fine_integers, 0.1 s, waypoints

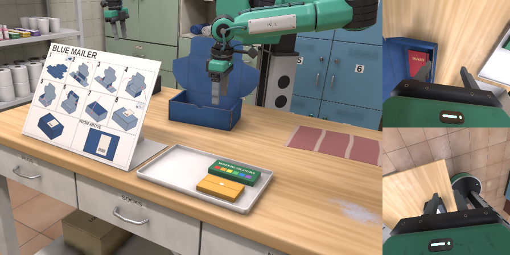R 594 -207 211, -15 -1 -99, -78 -62 12, 40. L 378 508 135, -4 -4 -100, 63 77 -6, 76. Base. Camera 799 1490 468, -30 -87 -39, -95 30 4
59421,-20676,21089,27542,-13323,-1914,4025,37760,50781,13460,-10458,-29385,827,7552,0,0,0

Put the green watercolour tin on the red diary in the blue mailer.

59431,-20678,21121,27607,-13252,-2001,4025,41361,69022,10666,-12040,-28818,274,7552,-2,7,-2
